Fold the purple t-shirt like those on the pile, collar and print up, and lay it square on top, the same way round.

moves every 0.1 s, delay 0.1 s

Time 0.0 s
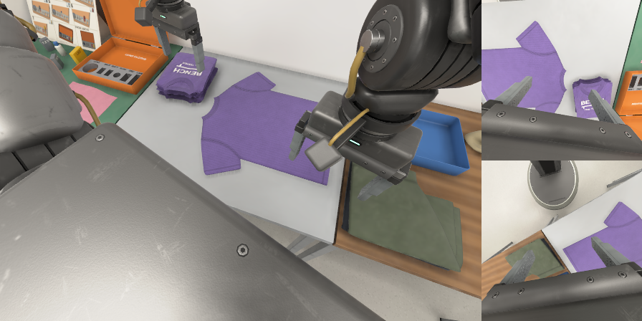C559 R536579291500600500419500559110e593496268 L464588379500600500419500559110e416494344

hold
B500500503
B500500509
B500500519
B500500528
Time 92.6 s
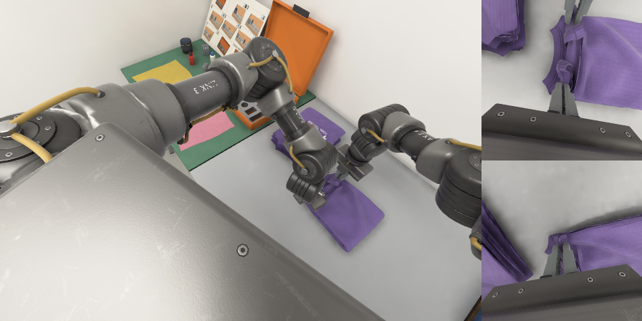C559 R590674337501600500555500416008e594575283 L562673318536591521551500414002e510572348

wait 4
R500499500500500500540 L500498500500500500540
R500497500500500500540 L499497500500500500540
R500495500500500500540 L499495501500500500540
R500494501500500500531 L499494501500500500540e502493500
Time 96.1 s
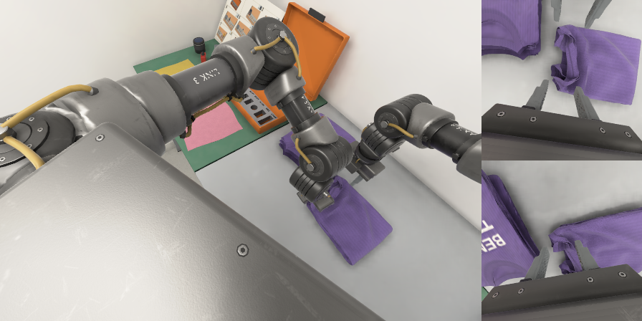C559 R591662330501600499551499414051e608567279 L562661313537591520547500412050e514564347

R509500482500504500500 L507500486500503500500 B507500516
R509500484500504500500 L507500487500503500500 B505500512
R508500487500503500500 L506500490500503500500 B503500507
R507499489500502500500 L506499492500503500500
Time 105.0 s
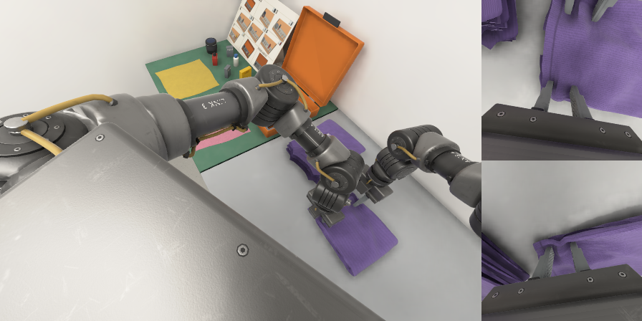C559 R598678317484598487544495410025e610579273 L569678304521598505544495410027e517581338

L501503498500500501496
hold
hold
hold
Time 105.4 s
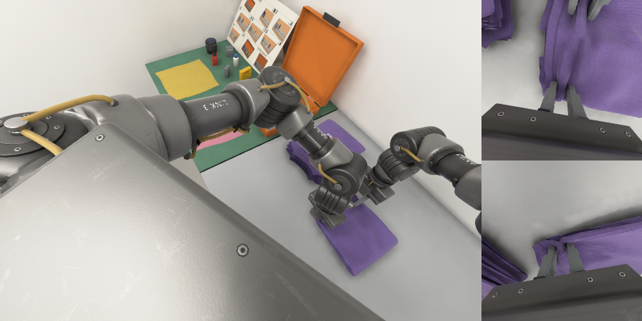C559 R599678317483598487544496410022e610579273 L570678303520598506544496411021e517581338

hold
hold
R501503499500500500479 L500503499500500500479
R501503497 L501503498
R502502496 L501503497
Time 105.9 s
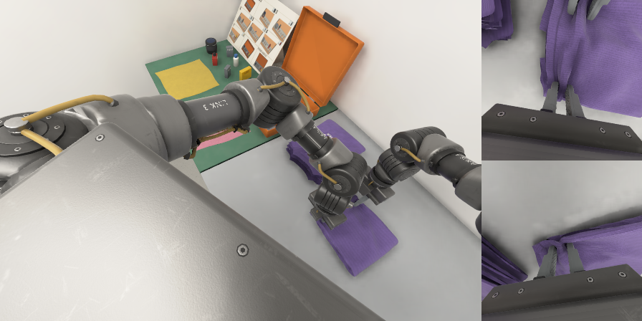C559 R599678316483598487544496411018e611579273 L570678303521598505544496411007e518581338

L501503498
hold
R501503499
hold
hold
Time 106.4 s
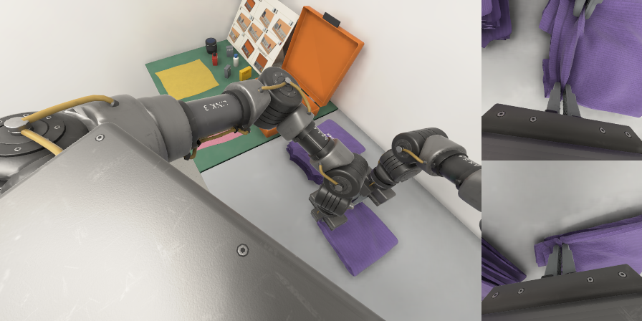C559 R599678316483598487544496410005e611579272 L570678302521598506544496411007e518581337

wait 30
R497503506501500500540 L497503506501500501540
R494502513502500501540 L494503512502500501540
R492502516502500501540 L492503516502500501540e497495506
R493503515501500500540 L492503515501500501540e495495508
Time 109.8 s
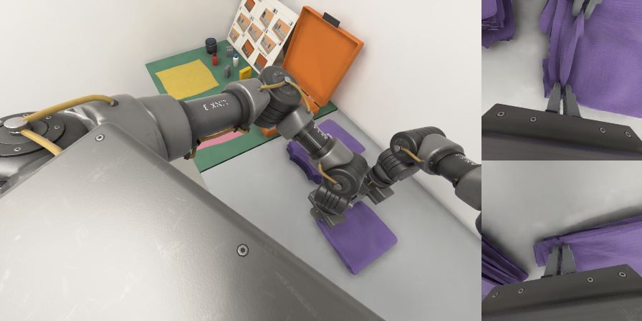C559 R597678319482598489544498410020e608579275 L568678305520598507545498411021e516580340

R493503513500500500540 L493502514500500501540
R494502511500500500539 L494502511500500500537
R497502506 L497502508
R500503502499500500500 L499502503
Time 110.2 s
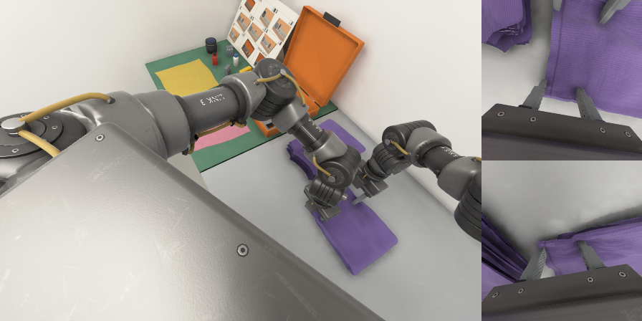C559 R595678324482598489544498410077e602580278 L566678310520598507545498410071e514579342

R501506498496500499500 L500504500497500499500
R500505499494500497500 L500504500494500498500
R499503501
R499502502 L499503501498500499500
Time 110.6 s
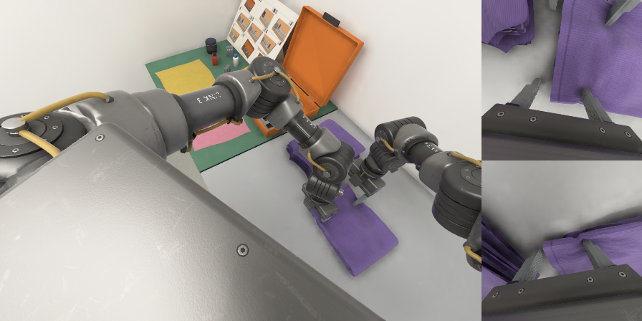C559 R595679324485597483544492411080e590582283 L566679311522598502544492411080e511580345

hold
hold
hold
R502503496501500495482e520496493 L502502496499500499482
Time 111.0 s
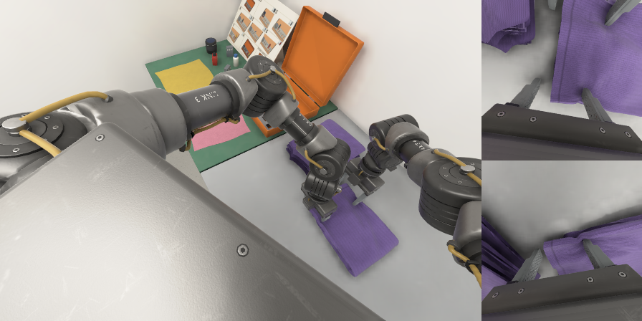C559 R595679324485597483544492411080e590582283 L566679311522597502544492411080e510580345

R504503493502500491500e532492489 L504502493498500499500
R504503493502499493500 L504503492
hold
R502502497
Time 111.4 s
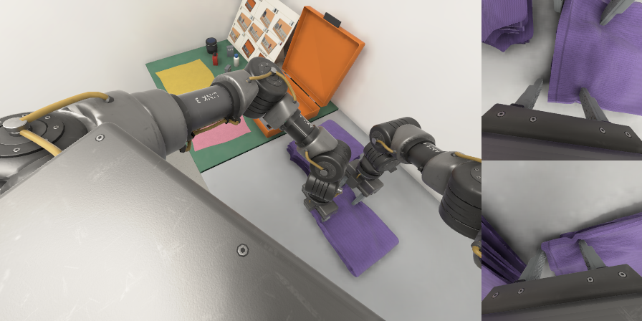C559 R596679322494599486544490411063e599579280 L567679309523597501544490411062e511581344

hold
hold
hold
hold
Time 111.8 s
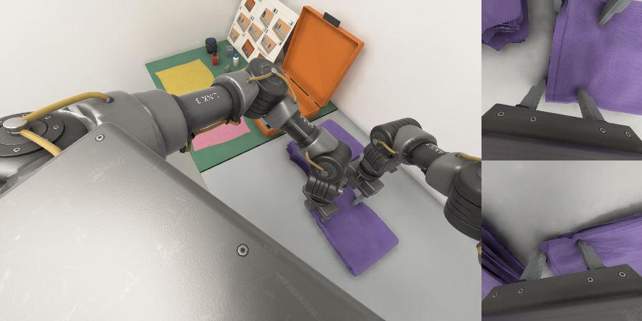C559 R596679322494599486544490411062e599579280 L567679308523597500544490411062e511581344

R502502496498500499490 L502502496498501499484
R504502493497501498490 L503502493496501498500
R504502493497501499490 L504503493
R503503495498500500500 L503503495
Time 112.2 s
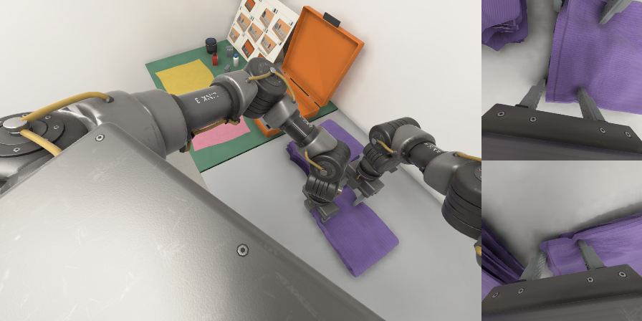C559 R597679321495599484544487411055e599579280 L568679307525597498544487411050e511581344

R502502497499500500490
R501502498499500500490
R501502498499500500490
R500502499500500500503
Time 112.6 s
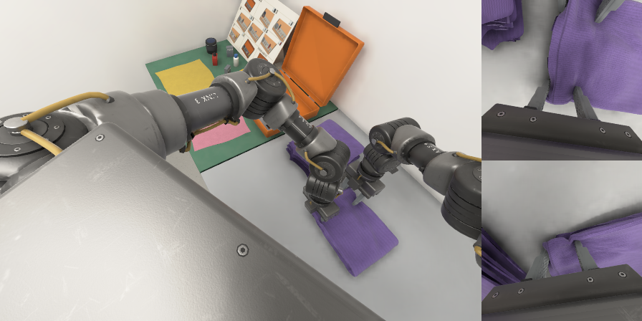C559 R597679320495598482544486411043e598580280 L568679307524597498544487411046e510581345

hold
hold
hold
hold
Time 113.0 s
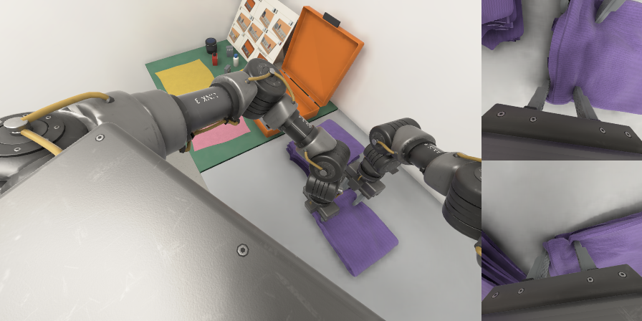C559 R597679320495598483544486411046e599579280 L568679307524597498544487411046e510581345

R502503497497500499490 L503503495497500499490
R503502495495500498490 L504503493495500498490
R503503494495500498490 L504503493495500497490
R502503496498500499490 L503503496497500498490
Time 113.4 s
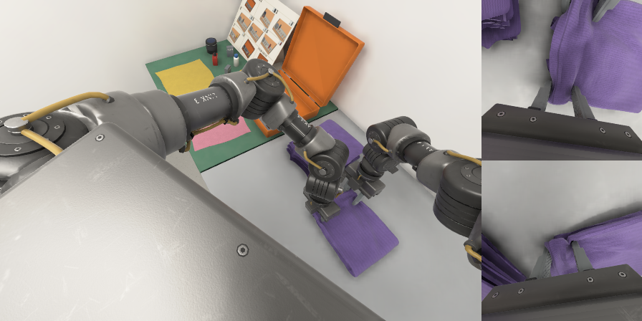C559 R598679319497598478543482412037e595580282 L569679306526596494544483412038e510582345

hold
hold
R502503497499500500500
hold
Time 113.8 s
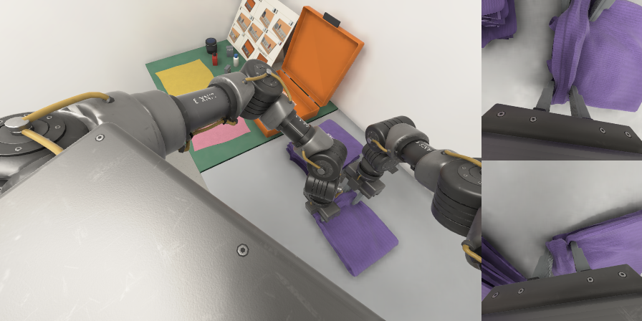C559 R598679319497598479543482412030e595580282 L569679305527596493543482412030e509582346

hold
hold
R501501500500500500503 L501500500500500500503
hold
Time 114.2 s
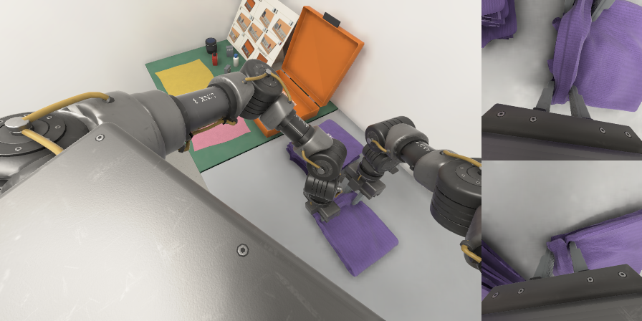C559 R598679319498598478543481412030e594580282 L569679305527596493543482412029e509582346

hold
hold
hold
R501503497496500499490 L501502499497500499490
R502505495493500497500e461511511 L501503497494500497490
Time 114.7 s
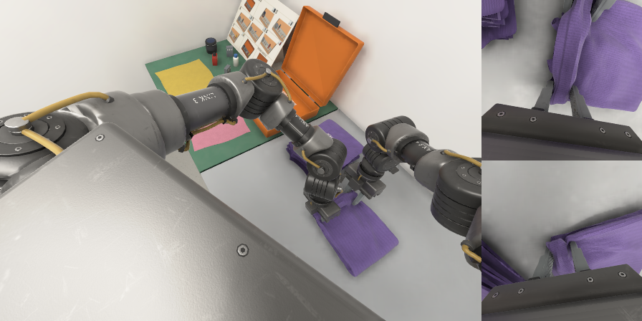C559 R598679319497597478543481412033e592581283 L569679305527596493543481412032e508583346

R502506494492500496500 L501504497492500496490
R501504497494500497497 L501505496493500497500
R501504497e479512501 L503504496496500499497
R502504497 L503505495498500500500
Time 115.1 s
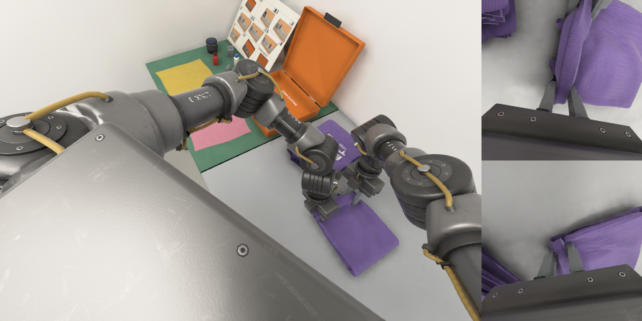C559 R599679318501595470542472414021e580585285 L570678305531594485543472414024e505584348

L503505495498500500496
hold
hold
hold
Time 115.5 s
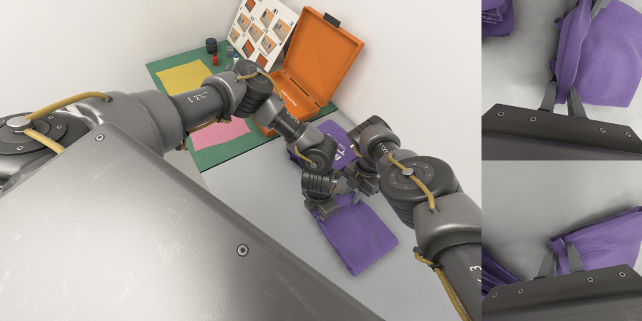C559 R599679318501595470542472414021e579585285 L570679304531594485543472414021e505584348

R502504497499500500479 L502505497499500500479
R502504496498500499500e503498500 L503504496497500499500
R502504495e506495501 L502503497496500498500
R502504494e507496501
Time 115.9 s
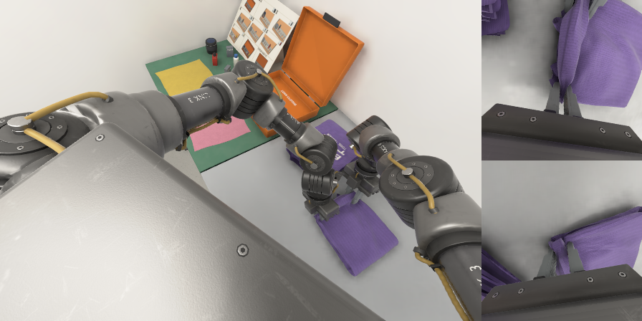C559 R598679318502595469542471414014e579584286 L570679304532593483542470415009e503585349

R501503498499500500500e504497500
Re501500500
hold
hold
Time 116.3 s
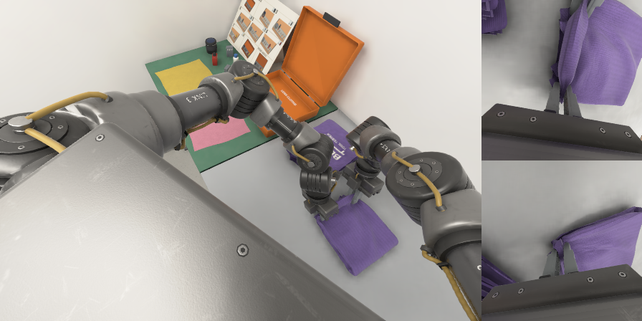C559 R599679317503595468542470414009e580583286 L570678303533592481542467415009e502585349

R500503499
hold
R500503498 L500503500
R501502495501500501500 L501499499502500501500
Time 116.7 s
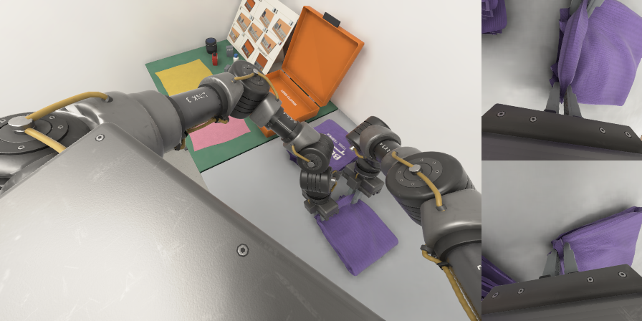C559 R599679317503595468542470414009e580583286 L570678303533592481542467415009e502585349

R501495496504500502500 L501493498504500503500
R502489498505500503500 L502489498506500504500
R502484500507499504500 L502486498506500503500
R500484500506500504500 L501485498506500503500
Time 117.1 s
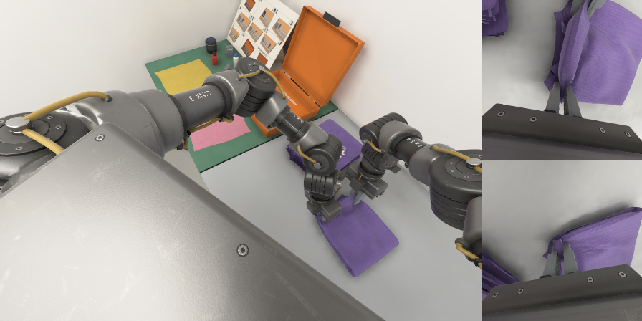C559 R598675316500596473543476413009e595575282 L570675302530595487543474413009e506581347

R499483500507500503500 L500485498506500503500
R499485500506500503500 L500486498506500503500
R501485499506500503500 L501486498506500503500
R501486498506500504500 L501487498506500503500
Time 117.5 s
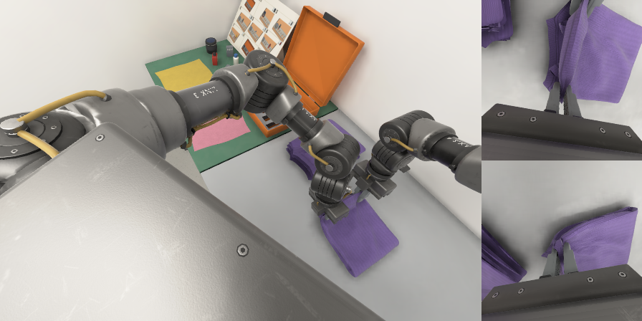C559 R599669316496598482544485411009e609569277 L570669301526596494544483412009e512576345

R501486499506500503500 L501486498506500503500
R500490499504500502500 L500491499505500502500
R499495500502500501500 L500495500
R500499500
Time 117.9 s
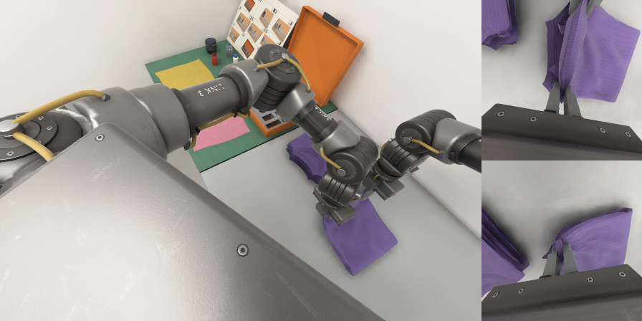C559 R599665315493599487544492411009e616566273 L570665301523597500544490411009e516572343

hold
hold
hold
R501493498 L501493497501500501500
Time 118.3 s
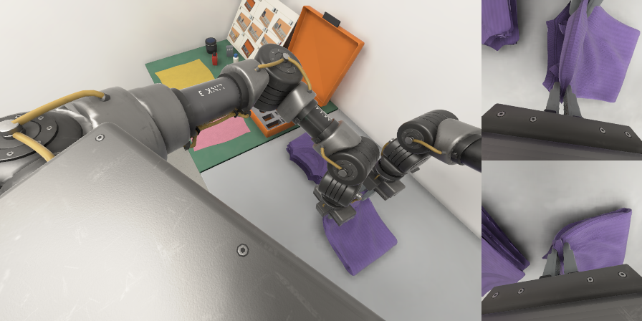C559 R599665315493599487544492411009e616566272 L570665301523597500544490411009e516572342

R502486496 L501486496
R503477495501501501500 L502477495502501502500
R503473494502501502500e516475490 L502473496504501502500
R502469495503501502500e517473489 L502469495504501502500
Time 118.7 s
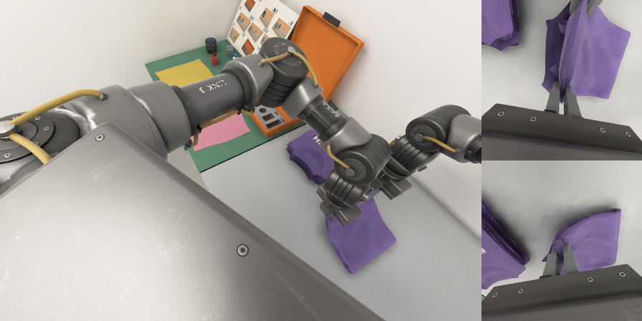C559 R600657313492599489543493410009e621560269 L571657299522598502543493410009e520566340

R502469495503501502500e516476488 L501469496504501502500
R501469497503501502500e514479486 L500469499504501502500
R501469498503502502500 L501469500504502502500e510464493
R500470499504502502500 L499470501503502502500e509460492
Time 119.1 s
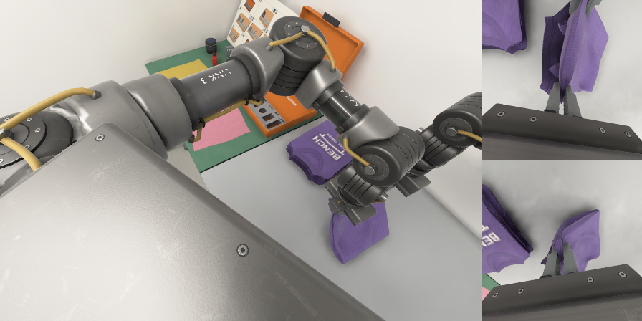C559 R601645312490599493542498409009e626551264 L572645298520598507542498409009e524555338

R500469500504503502500 L499469503503503502500e505461494
R500469501503504501500e507478490 L498470505503505502500e500467499
R500470502503506501500e505474492 L498471509503506502500e498463497
R500471505503508501500e504476492 L497471513503507501500e494463501
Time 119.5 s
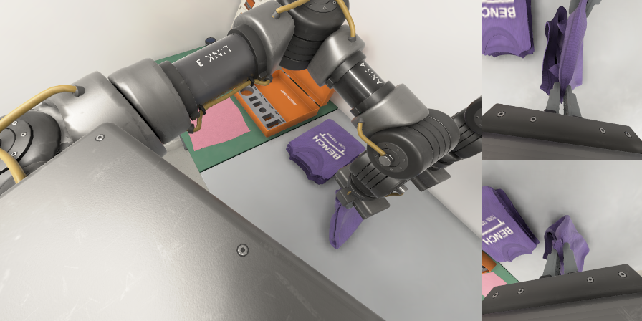C559 R601632313488599499537503407009e630542260 L571632301518598510537503407009e524540337

R500473505503509502500 L497472515503509501500
R501475506503511502500 L497475517503511501500
R501478507503512501500 L497478520504512501500
R500483509504513501500 L497483522504512501500
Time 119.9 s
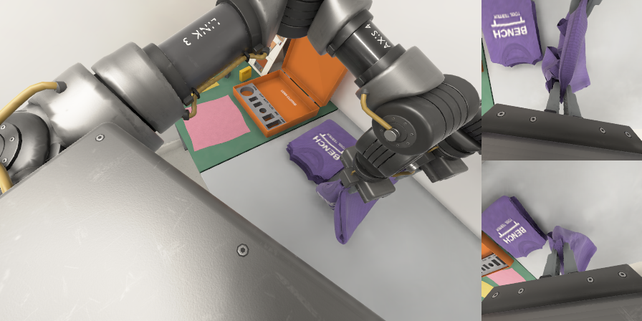C559 R601622315486599505523508403009e632537257 L570622307518598512523508403008e520530340

R500488510504513501500 L498487524504513501500
R500491512504513501500 L498491526504514501500
R500492512504513500500 L499492527504514501500
R500493513504514500500 L500493528504513500500
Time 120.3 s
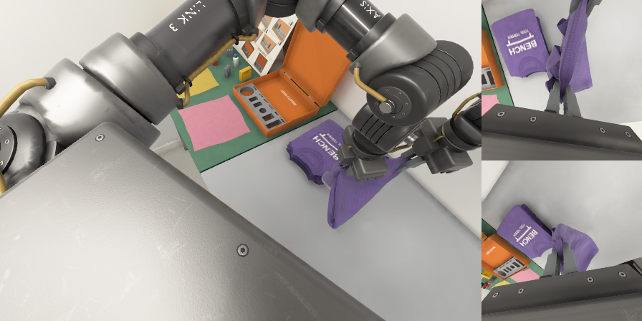C559 R601618319487598512505513401009e632536255 L569618318519597514505513401008e514525344

R500494514504514500500 L500494529504513500500
R500495514503514500500 L500495530504514499500
R499495515503513499500 L501495529503514499500
R499496516504513499500 L502496530503513499500
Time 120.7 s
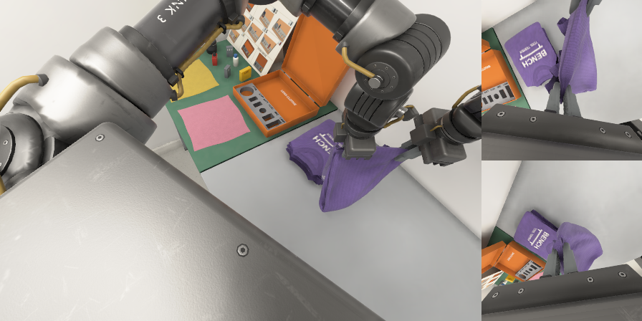C559 R601616325490598519487518402008e631536257 L569616329523596515486518403008e507524349

R499496516504514499500 L502496531503513499500
R500497516504514499500 L502497531504514499500
R499497516503514499500 L504497530504514499500
R499498517504513499500 L504498530504514499500
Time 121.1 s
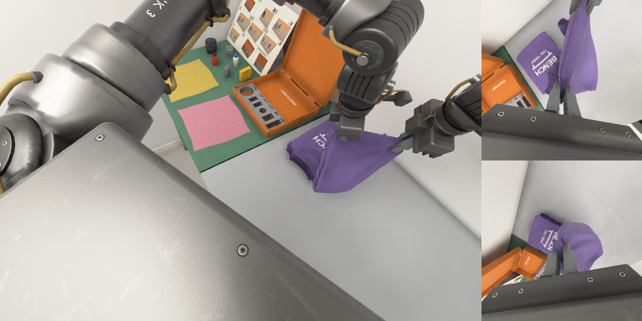C559 R601614331496597525469523408008e629537260 L571614342527595515469523408008e501524353

R499499517504513499500 L505499530503513499500
R499500517504513498500 L505499530503513498500
R500500517504513498500e488498513 L505499530504513498500
R500499518504513498500 L506499530504513498500
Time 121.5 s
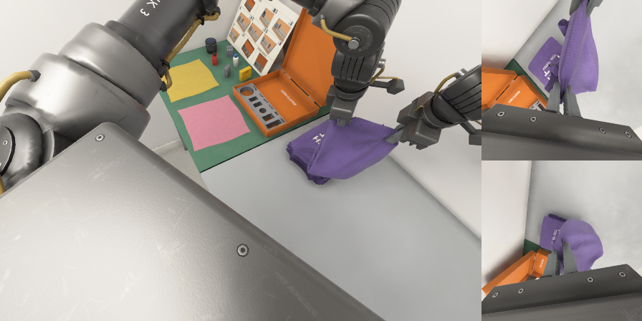C559 R600614339503595530453528416008e625537264 L573614354531594514453528416008e495525357

R500499518503513498500 L507500530504513498500
R500500519503513498500 L508501530504513498500
R500501519503513497500 L509501529503512497500
R501501519504512497500 L509501530503512497500
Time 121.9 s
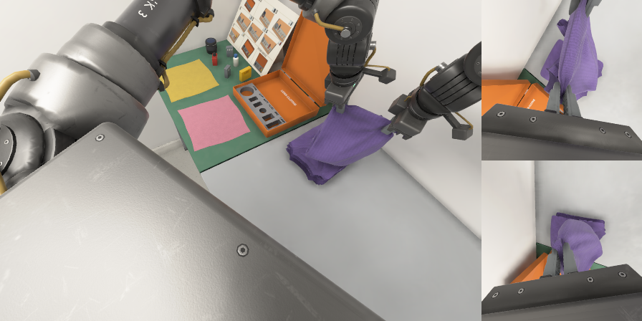C559 R601614346511594533440533427008e619538270 L576614366536592512441533427008e493527359

R501501520504512497500 L509500530503512497500
R501501520503512497500 L510500529503512497500
R501501520503511497500 L510501528503511497500
R501501519503510497500 L510502526503510497500
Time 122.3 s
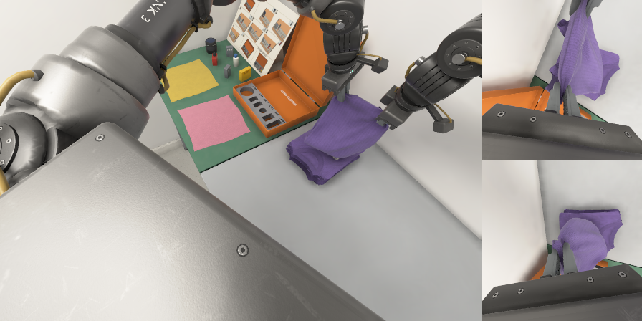C559 R601615354520592534431538438008e611539277 L580615378541591509431538438008e493530359

R501502517503509497500 L509502523503509497500
R501501513502508498500 L507501518502508498500
R501501509501506498500 L505500513502506498500
R500500505501503499500 L503500507
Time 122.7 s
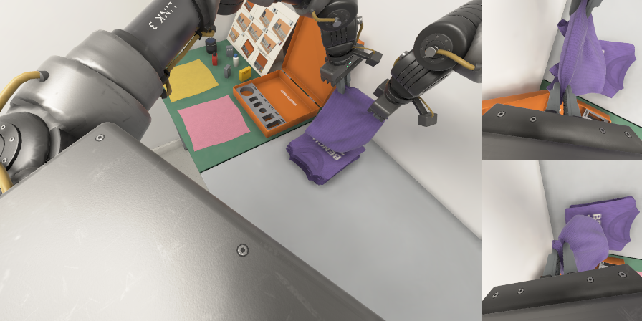C559 R601616360527590534426542447008e604540281 L583615386545589507426542447008e495533359

R500500501 L501500502
hold
hold
hold
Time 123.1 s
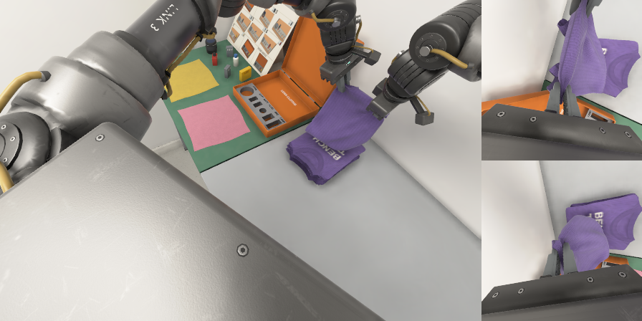C559 R601616360527590534426542448008e604541282 L583616387546589507426542448008e495534359

hold
hold
hold
hold
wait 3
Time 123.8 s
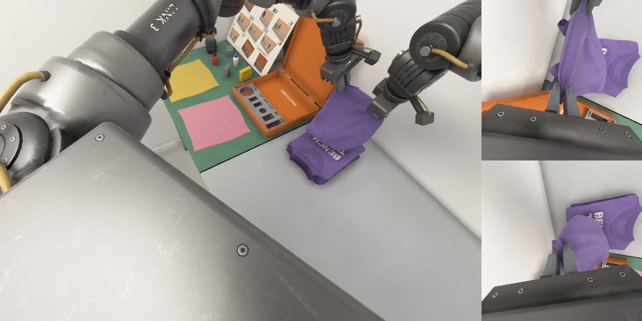C559 R601616360527590534426542448008e604541282 L583616387546589507426542448008e495534359

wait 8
R497496497498500502500 L497497496499500502500
R494493494497499505500 L493493493497499505500
R491489491495498508500 L490489489495498508500
R490489489494497509500e502485496 L487488486493497509500
